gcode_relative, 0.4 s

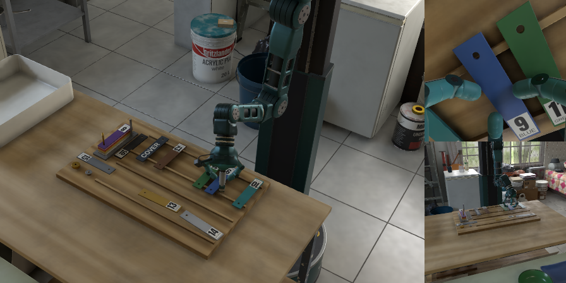R 421 -42 28, -1 0 -100, -92 -40 1, 39, tips 0 -27 136, 26 15 137, -23 13 136. Base. Camera 1661 518 1326, -69 -34 -64, -46 89 3

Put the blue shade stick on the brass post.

G91 G1 X1.9 Y-25.7 Z59.1 A0.0 B0.0 C0.0 S23.5
M100 (index) 0.8 1.2 1.0
M100 (middle) -0.6 -0.1 0.9
